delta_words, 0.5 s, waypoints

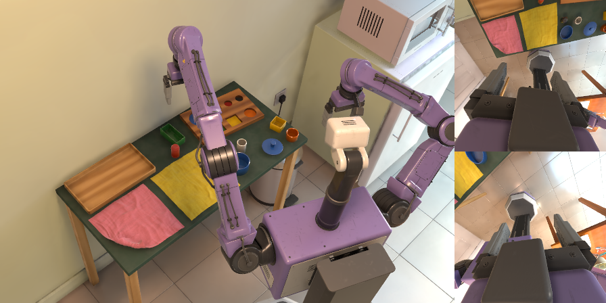R 448 1234 1151, 0 100 0, 94 0 34, 94. L -53 1129 1125, 0 100 0, 94 0 34, 94. Base. Camera 1672, 5 78 63, 100 -7 0

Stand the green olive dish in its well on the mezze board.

R up 1 L left 1 near 1 B543503581
